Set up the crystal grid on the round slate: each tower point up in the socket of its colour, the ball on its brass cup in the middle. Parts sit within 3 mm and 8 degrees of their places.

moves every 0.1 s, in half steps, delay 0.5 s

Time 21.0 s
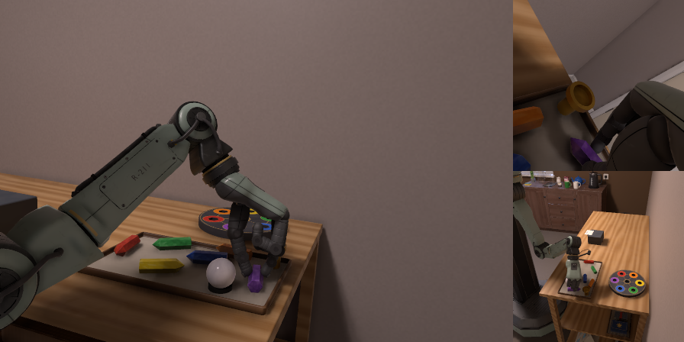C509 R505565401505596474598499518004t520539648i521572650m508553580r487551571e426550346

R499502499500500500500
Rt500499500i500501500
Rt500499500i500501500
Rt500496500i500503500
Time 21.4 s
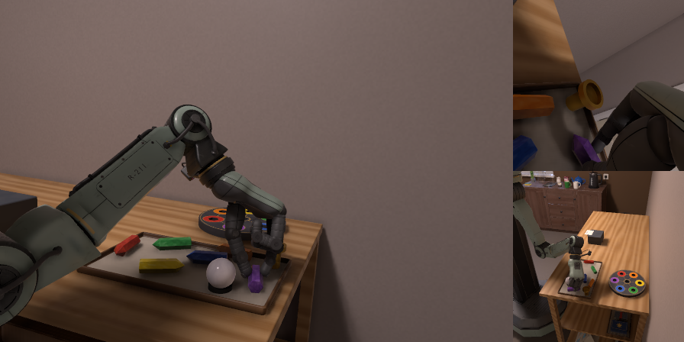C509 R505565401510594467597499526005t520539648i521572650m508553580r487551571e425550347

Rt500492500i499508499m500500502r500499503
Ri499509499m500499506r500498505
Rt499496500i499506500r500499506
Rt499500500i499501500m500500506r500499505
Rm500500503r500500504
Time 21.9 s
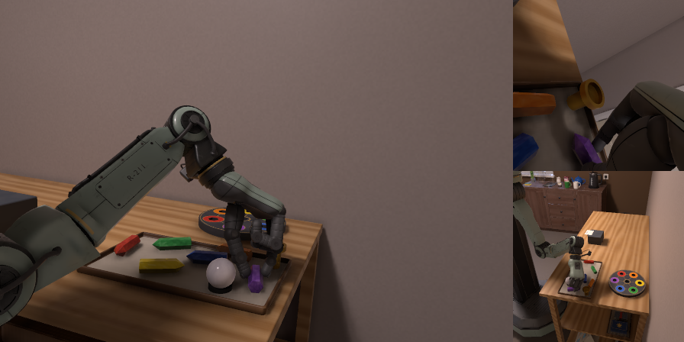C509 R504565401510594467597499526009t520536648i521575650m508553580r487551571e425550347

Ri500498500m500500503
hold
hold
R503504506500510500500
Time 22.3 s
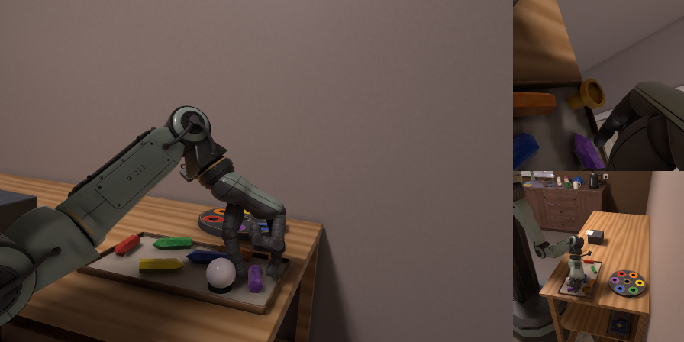C509 R504566401510594467597499526018t520530648i520583650m508552586r487549577e425550347

R504506510500520500500
R502508509500526500500
R503510506500528500500
R503510503500522500500
R501508501500514500500
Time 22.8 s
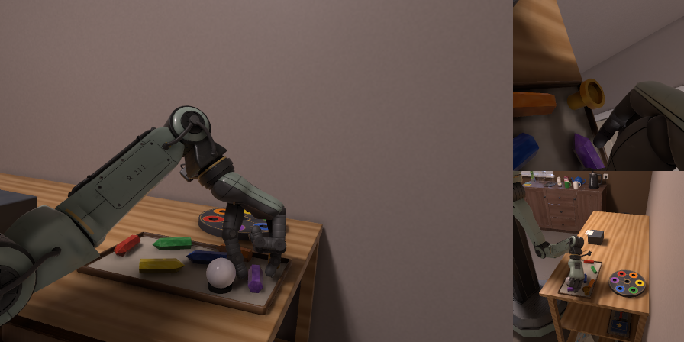C509 R505566401509594467597499523016t520531648i520581650m508552589r487549579e425550348

hold
R499508499499502501500
Rt502503500i500497500
Rt502504500i501496500
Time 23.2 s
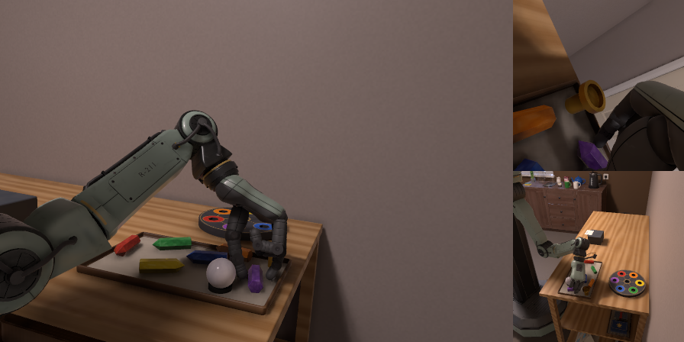C509 R505567403502594466600499504016t518531648i520581650m508552589r487549579e428547353

hold
Rt501504500i500495500
Rt501504500i501494500
Rt501504500i501494500
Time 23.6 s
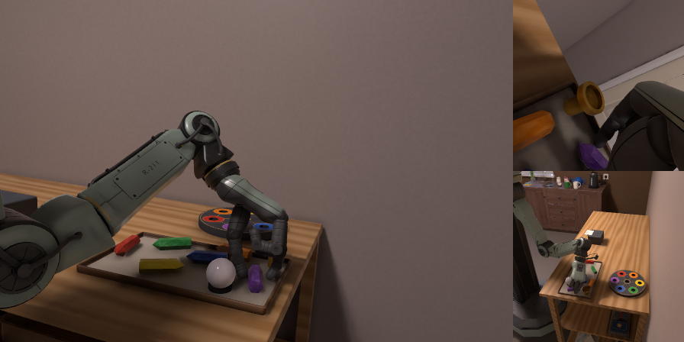C509 R505567403501594466600499500016t518531648i520581650m508552589r487549579e428546354

Rt501504500i501493499
R499510499t501502500
Rt501509497i502487496m500500498r500500498
Rt502516495i503480494m500500496r500500496
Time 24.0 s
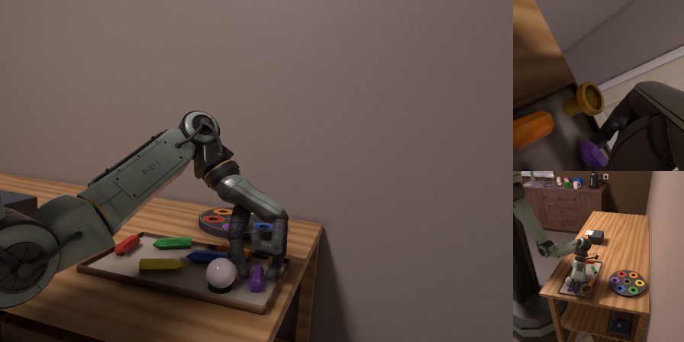C509 R505567403502594466600498500011t519535649i520579651m508552589r487549579e428546354

Rt502518494i503479493
Rm500500496r500500497
Rm500500496r500500497
Rm500500496r500500497
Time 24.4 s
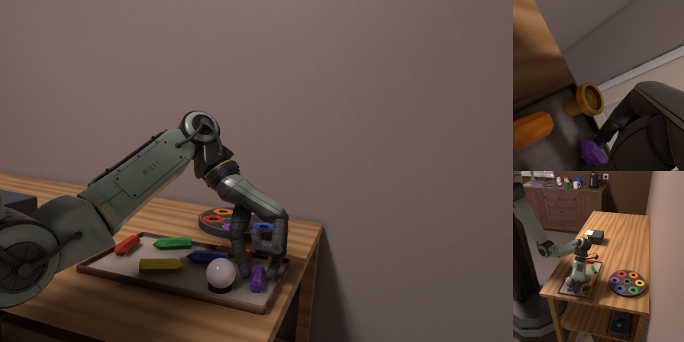C509 R505567403502594466600498500009t519537649i520578651m508552589r487549579e428546354

R499506499m500500496r500501497
R497500500m500500496r500501497
R497488500
R499470501t502515496i503484495m500500497r500501497
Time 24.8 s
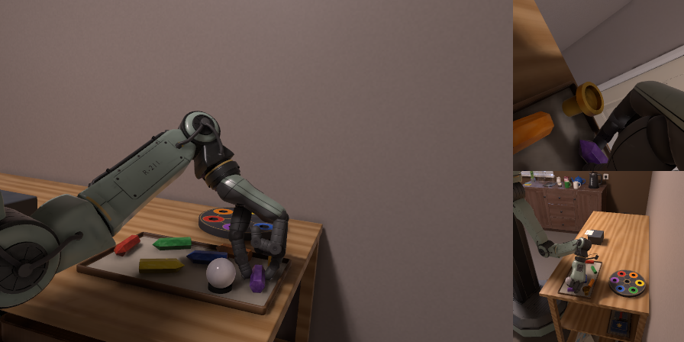C509 R505567403502594466600498500007t519538648i521576650m508552584r487549574e428546354

R500460503t502510498i502490498m500501497r500501497
R500462503500500500500t501508498i501492498
R500472503t501510497i501490497m500502498r500501498
R501486501t501511497i501489497
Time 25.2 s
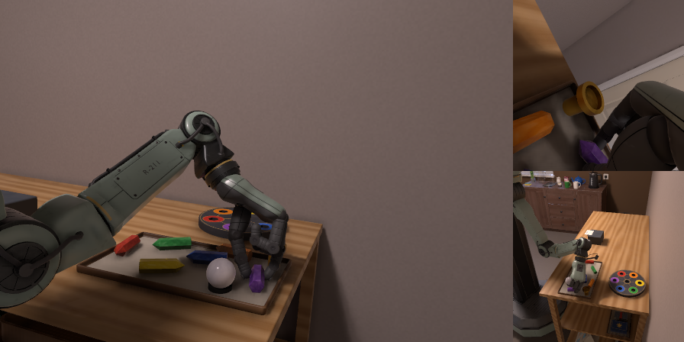C509 R505567403501594466600499500007t519537648i521575650m508552579r487550571e428546354

Rt502514496i502488496
Rt502516495i502486496
Rt502517495i503484495
R498494504
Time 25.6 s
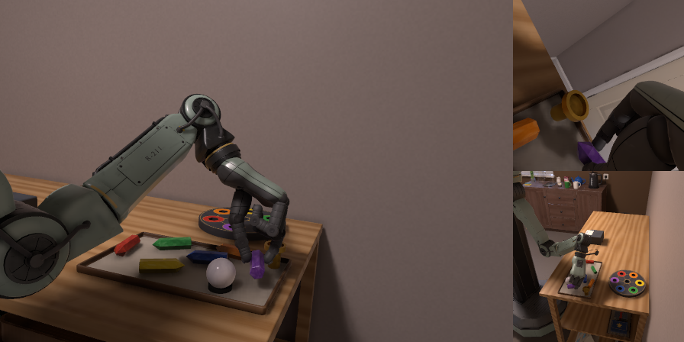C509 R505558404501594466600499500007t519537648i521574650m509554576r487551567e430544357

R498480510t501515496i502486496
R495464521507500499500t502514496
R490452533520500501500i502487496
R489454539528498501500i502487496
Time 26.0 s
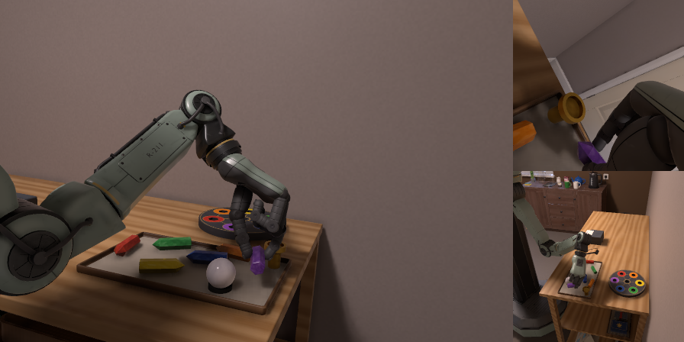C509 R505558404501594466600499500007t520538648i521574650m509554575r487552567e430544357

R491464535533498500500
R491476532535500500500t501513496i501488496
R491482532537500502500
R491484532535500500500
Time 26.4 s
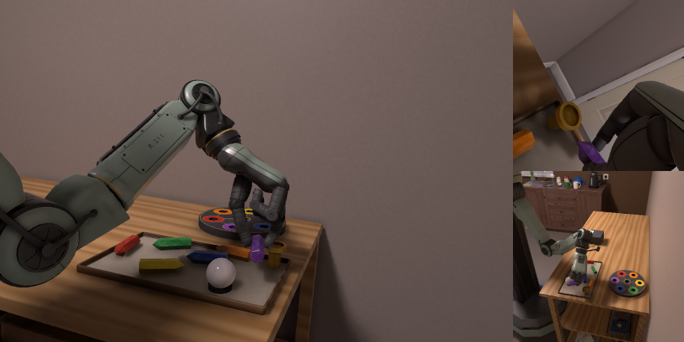C509 R504551408501596473600499500007t520538648i521574650m509554575r487552567e432542360

R491488532535500500500
R493492534535498500500
R491492535535498500500
R490494536535498500500
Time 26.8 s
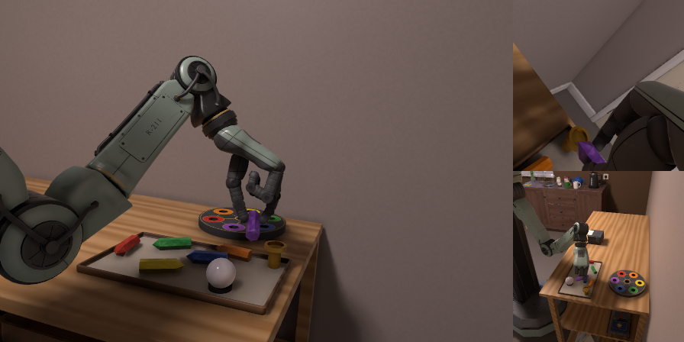C509 R502545418501600499600499501007t520538648i521574650m509554575r487552567e432542359

R490496536537500502500
R490496533537500502500
R491496535535498500500
R491498535535498500500
